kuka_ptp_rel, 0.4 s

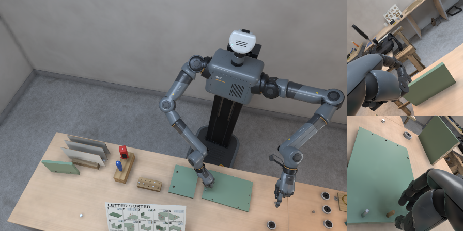R joints 53 29 -81 83 59 -33 3, 540 66 66, -1 0 -100, 39 92 0, 18, tips 16 30 123, 25 64 125, 6 64 125, -13 40 67. L joints 20 107 -39 123 46 -41 75, 560 420 342, 14 4 -99, -96 -26 -14, 0, tips 36 -77 95, 30 -110 121, 6 -40 65, -13 -38 59. Torso joints 755. Base. Camera 1145 111 1638, -51 -23 -83, -41 91 0

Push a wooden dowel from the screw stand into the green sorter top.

R: PTP_REL {A1 -0.10, A2 -3.01, A3 -0.19, A4 -2.65, A5 -1.14, A6 0.11, A7 0.77}
R: GRIP(18.2)
L: PTP_REL {A1 0.05, A2 -0.04, A3 0.03, A4 0.09, A5 -0.05, A6 -0.16, A7 0.04}
